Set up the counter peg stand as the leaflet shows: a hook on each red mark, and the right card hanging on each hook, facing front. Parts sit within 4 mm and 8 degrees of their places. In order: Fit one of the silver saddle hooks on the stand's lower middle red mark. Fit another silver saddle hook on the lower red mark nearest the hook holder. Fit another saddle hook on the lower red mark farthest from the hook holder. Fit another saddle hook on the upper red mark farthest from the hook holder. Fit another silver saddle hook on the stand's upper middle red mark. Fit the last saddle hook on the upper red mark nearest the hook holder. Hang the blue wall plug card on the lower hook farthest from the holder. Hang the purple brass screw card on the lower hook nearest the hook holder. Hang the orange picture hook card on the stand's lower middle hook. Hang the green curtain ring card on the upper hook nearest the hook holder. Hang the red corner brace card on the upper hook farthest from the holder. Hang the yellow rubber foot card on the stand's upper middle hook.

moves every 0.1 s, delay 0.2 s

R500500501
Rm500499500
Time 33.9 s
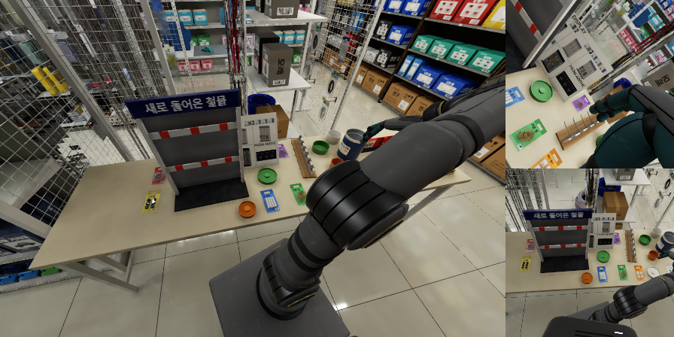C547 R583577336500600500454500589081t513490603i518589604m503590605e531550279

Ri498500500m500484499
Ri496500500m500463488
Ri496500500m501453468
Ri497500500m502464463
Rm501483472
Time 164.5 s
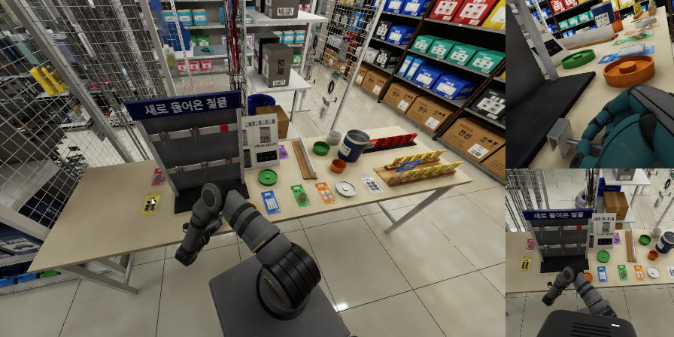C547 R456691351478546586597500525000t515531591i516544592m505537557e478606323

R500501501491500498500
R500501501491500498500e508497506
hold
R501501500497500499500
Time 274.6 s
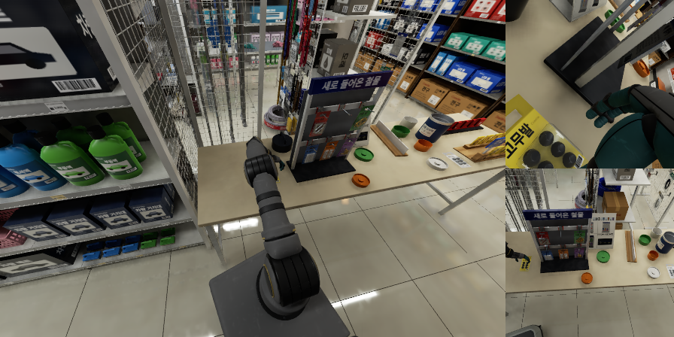C547 R529677412500600500599500514069t513498605i518580605m503580606e507596335

R498526499
R499526499500499501500
R500522500
R500518500
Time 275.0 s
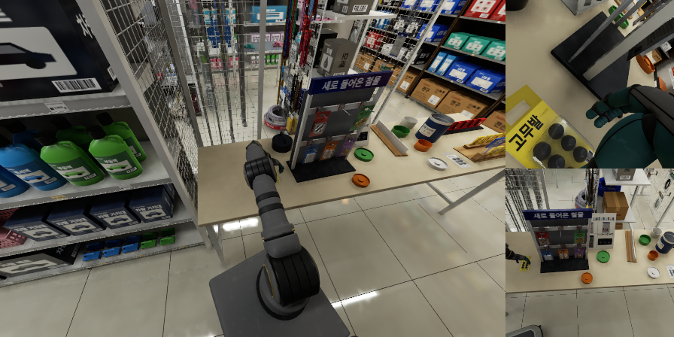C547 R528685412500600500599500514069t513498605i518580605m503580606e506601336

R500510500500500500500
hold
hold
hold
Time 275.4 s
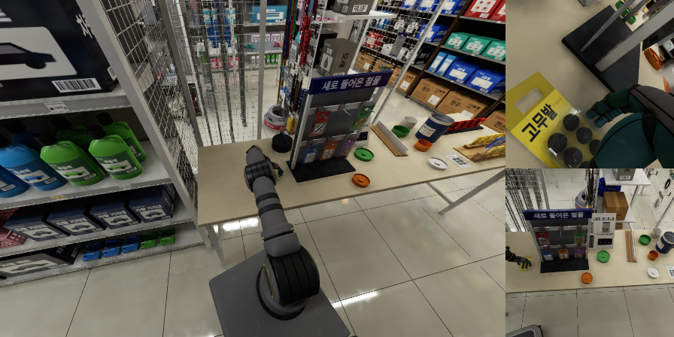C547 R528690412500600500599500515069t513498605i518580605m503580606e506605337

Rt500504500i500495500m500495500
hold
Ri500495500
Rt499504500i500495500m500495500
Ri500495500m500495500
Rt500504500i500495500m500495500
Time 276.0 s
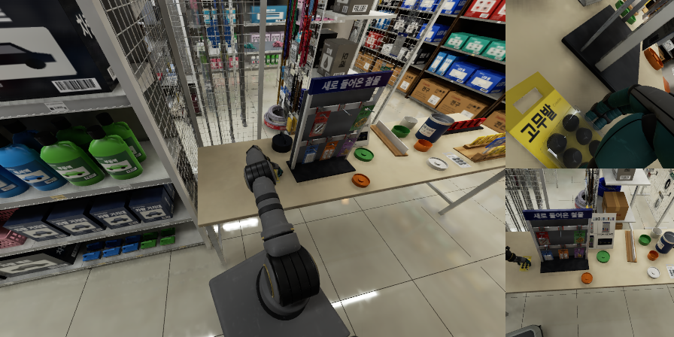C547 R528690412500600500599500515061t513502605i518575605m503576606e506605337

Rt500500499i500499500m500500499
Rt500506500i500497500m500499499
Rt500512500i500494500m500497499
Rt501515500i499492500m500496500
R500499500
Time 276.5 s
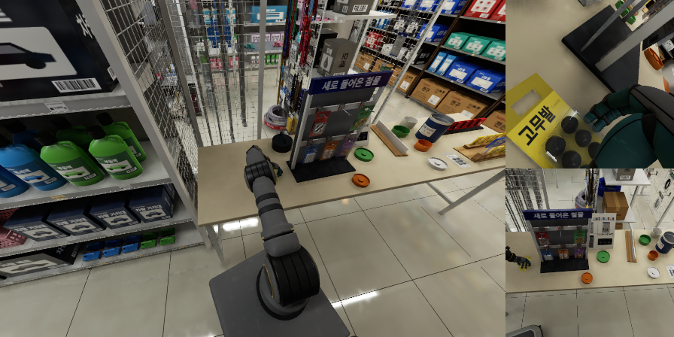C547 R528690412500600500599500515056t513503604i518572605m503573605e506605337

R500496500t501514500i499490500m500494500
R500491500m500493499
R500484500i500490499
R502474499501499501500
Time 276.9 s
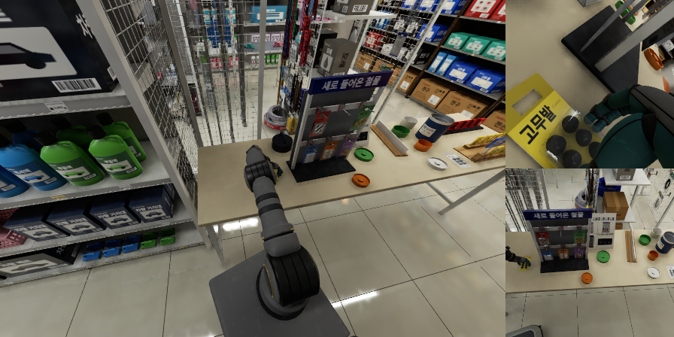C547 R528688412500600500599500515055t513504605i517572606m503572605e506604337

R504462498502498502500
R508452495506495504500
R514447492510491506500
R519449488513488508500
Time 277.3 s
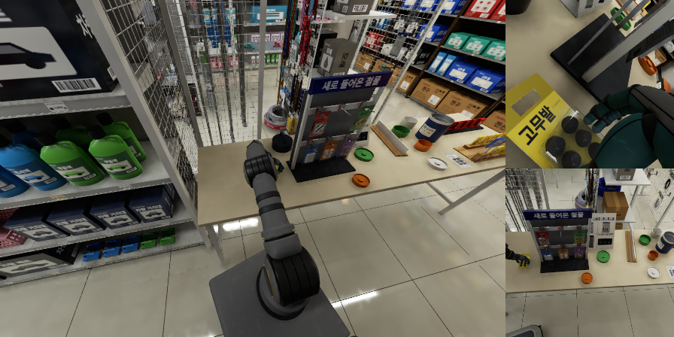C547 R529679412498600502599502516055t513504605i518571605m503571605e506597335

R521454485514487510500t500516499m500496500
R522460483515488510500
R523464481516488510500
R525467479517490510500
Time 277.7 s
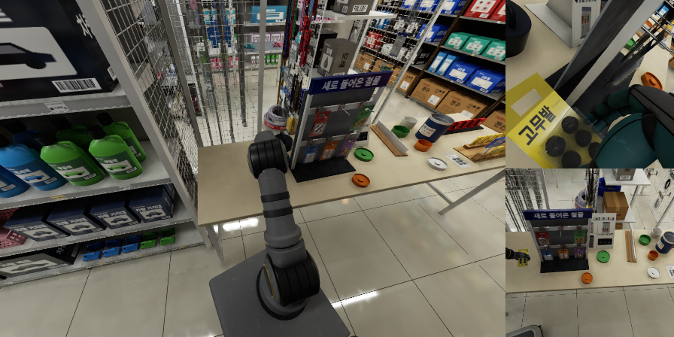C547 R536659407485597519594508533055t513504605i518571605m503572605e512570321

R526469476518491510500
R528470474519494510500
R530471473520496510500
R532473474521500509500
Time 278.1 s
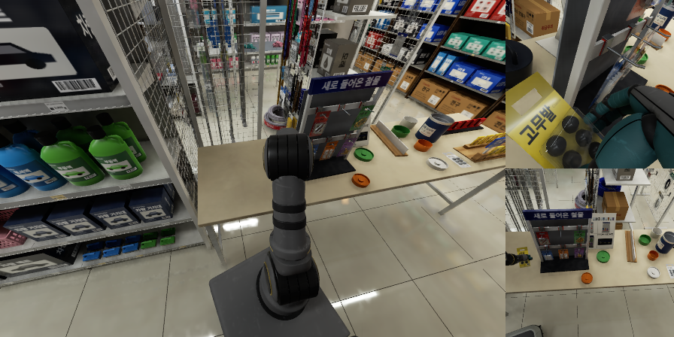C547 R545647400470588538588510546054t512505605i518571605m503572605e520558307

R534475476521502508500
R536478481520504508500
R538480487520506508500
R540482492520507508500
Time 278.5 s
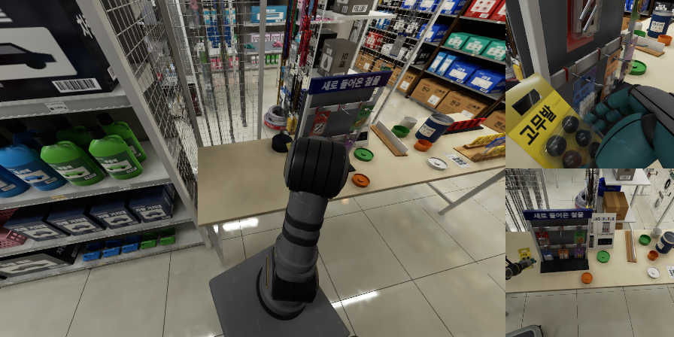C547 R555638392463573557588508547054t512505605i518571605m503572605e526553298

R541482497521507507500
R542483502521507506500
R543484506521508506500e512510520
R544484509521508506500
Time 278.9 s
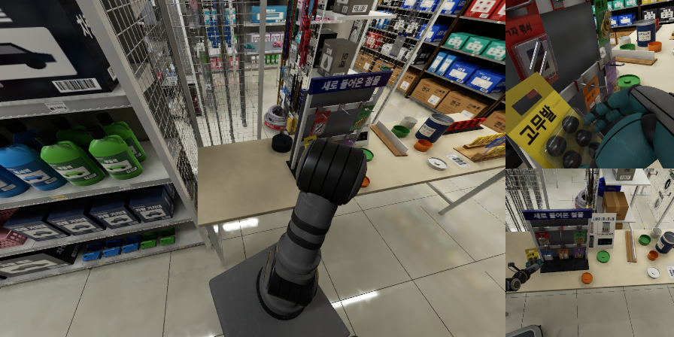C547 R571630390462550578591504541054t512505605i518571605m503572605e532554297

R544484513521507506500
R544484516521508505500
R544484519521508505500
R541485522521507505500
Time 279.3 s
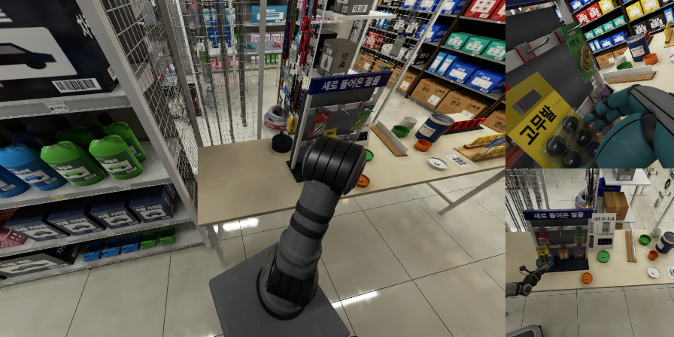C547 R586624394467528590594502534055t512505605i518571605m503572605e536557303

R538487525520506505500
R530489527517506504500
R520492529512505503500
R510494524507503502500
